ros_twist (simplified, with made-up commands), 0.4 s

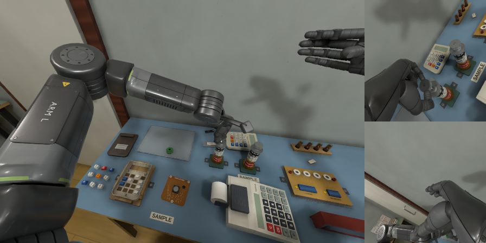R 461 -115 505, -19 98 -3, 98 19 -1, 96, tips 15 -12 123, 21 106 124, 4 106 125, -13 107 122, -28 104 102. L 497 25 165, 0 0 -100, -94 35 0, 14, tips 18 -26 107, 17 -66 108, 6 -45 63, -10 -42 56, -22 -42 51. Camera 103 29 568, 70 28 -65, 36 -93 -2

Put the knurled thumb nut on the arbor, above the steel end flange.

right_twist: {linear: {x: 0.000, y: 0.001, z: 0.000}, angular: {x: 0.00, y: 0.00, z: 0.00}}
right_gripper: {position: 0.096}
right_thumb: {thumb_x: 0.000, thumb_y: 0.000, thumb_z: 0.000}
right_index: {index_x: 0.000, index_y: 0.000, index_z: 0.000}
right_middle: {middle_x: 0.000, middle_y: 0.000, middle_z: 0.000}
right_ring: {ring_x: 0.000, ring_y: 0.000, ring_z: 0.000}
right_little: {little_x: 0.000, little_y: 0.000, little_z: 0.000}
left_twist: {linear: {x: 0.000, y: 0.001, z: -0.017}, angular: {x: 0.00, y: 0.00, z: 0.00}}
left_gripper: {position: 0.000}
left_thumb: {thumb_x: 0.000, thumb_y: 0.000, thumb_z: 0.000}
left_index: {index_x: 0.000, index_y: 0.000, index_z: 0.000}
left_middle: {middle_x: 0.000, middle_y: 0.000, middle_z: 0.000}
left_ring: {ring_x: 0.000, ring_y: 0.000, ring_z: 0.000}
left_little: {little_x: 0.000, little_y: 0.000, little_z: 0.000}
